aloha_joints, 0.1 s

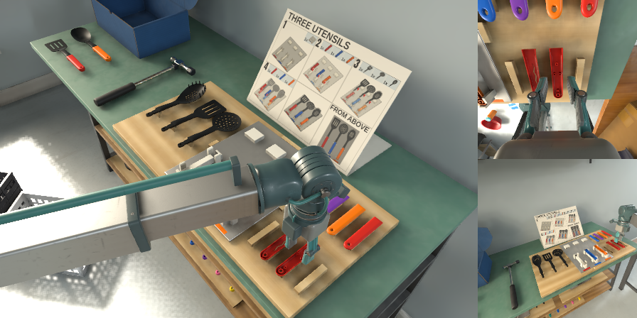R joints 24 94 209 160 0 -93 -25, 806 -340 70, 1 0 -100, 1 -100 0, 36. Torso joints 556. Base. Camera 433 -600 776, 44 54 -71, 77 -63 0
[0.424, 1.633, 0.209, 0.160, 0.003, -1.628, -0.433, 0.37, 0.556, 0.000, 0.000, 0.000]

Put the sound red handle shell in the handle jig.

[0.424, 1.629, 0.208, 0.160, 0.003, -1.624, -0.433, 0.37, 0.556, 0.000, 0.000, 0.000]
